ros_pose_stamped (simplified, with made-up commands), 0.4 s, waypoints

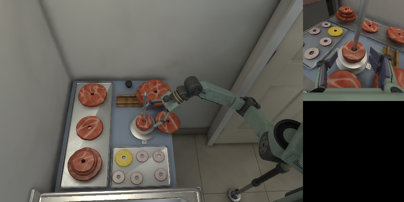R 725 147 96, 34 75 -57, 94 -34 11, 87. Base. Camera 388 591 1089, 33 -43 -84, -75 -66 4
pose: {position: {x: 0.7254, y: 0.1471, z: 0.0958}, orientation: {x: -0.711, y: -0.530, z: -0.403, w: 0.224}}
gripper: {position: 0.0873}
base: {forward: 0.0000, left: 0.0000, turn_left: 0.000}

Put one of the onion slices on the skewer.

pose: {position: {x: 0.6661, y: 0.1545, z: 0.1193}, orientation: {x: -0.741, y: -0.515, z: -0.377, w: 0.207}}
gripper: {position: 0.0663}
base: {forward: -0.0001, left: -0.0001, turn_left: 0.000}
